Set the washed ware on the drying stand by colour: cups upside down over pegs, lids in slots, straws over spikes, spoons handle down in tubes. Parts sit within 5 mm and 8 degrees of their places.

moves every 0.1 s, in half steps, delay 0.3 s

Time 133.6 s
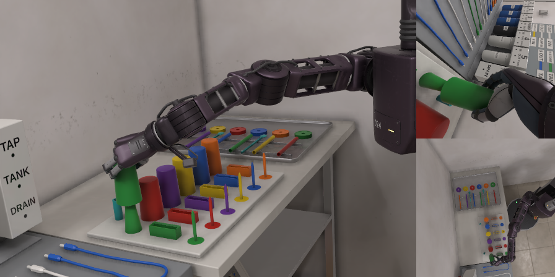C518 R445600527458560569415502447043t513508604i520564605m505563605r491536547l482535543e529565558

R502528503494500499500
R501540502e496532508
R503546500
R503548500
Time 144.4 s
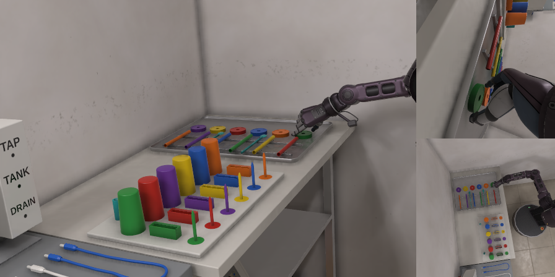C518 R567635682470567568409500460042t513502605i513577607m505537563r492533556l482533550e655589628

R499500498
Rt500503500
Rt500503500
hold
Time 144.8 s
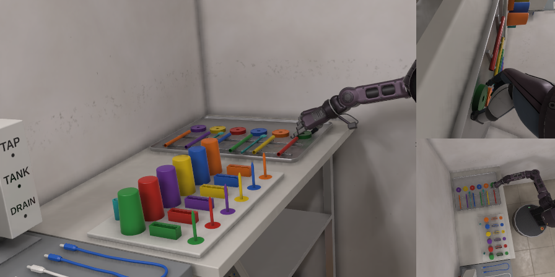C518 R567636682470567568409500460041t513506605i513582606m505537563r492533556l482533550e655589628

Rt500502500
Ri500498501m500500499
Rt500502500i500497500m500500499
Rm499500500
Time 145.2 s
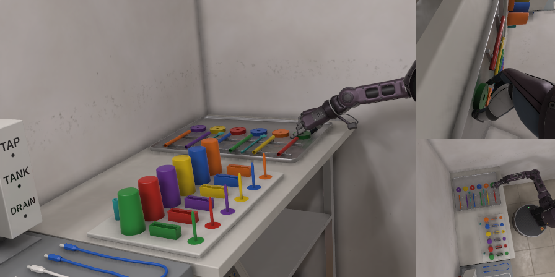C518 R567636682470567568409500460038t513509605i513583606m505537563r492533556l482533550e655589628

Ri500498499m500500501
Rt500502500i500497500
Ri500496500
Rt500500499i500498501
Rt500505500i500494501m500500498r500500499l500500499
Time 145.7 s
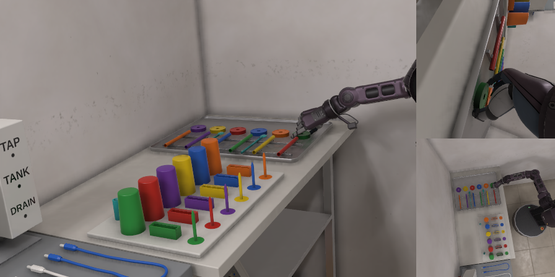C518 R567636682470567568409500460035t513511605i513580605m505537563r492533556l482533550e655589628

Rt500510499i500489501m500500497r500500497l500500498
Rt501511499i500489500l501500498
Ri500489500m500500497l501500498
R499498496t501511498r500500498l501500498
